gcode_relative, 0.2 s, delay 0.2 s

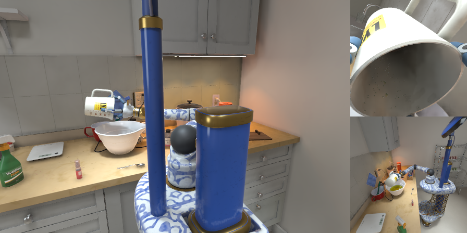R 588 231 276, 40 90 17, 91 -40 -2, 112, tips 0 -72 146, 51 30 147, -52 31 146. Base. Camera -542 294 497, 89 -38 -25, -39 -92 -1

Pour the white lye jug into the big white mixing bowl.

G91 G1 X-0.5 Y8.2 Z-1.5 A-6.6 B0.4 C0.0 S96.8
